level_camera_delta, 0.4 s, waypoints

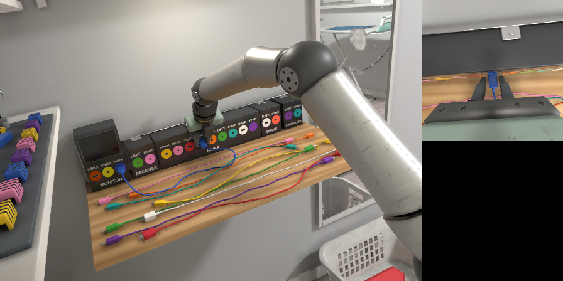R -93 416 948, -20 86 47, 92 0 39, 29. Base. Camera 482, -6 40 91, 99 15 0

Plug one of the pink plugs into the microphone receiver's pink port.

R504486483500498500500
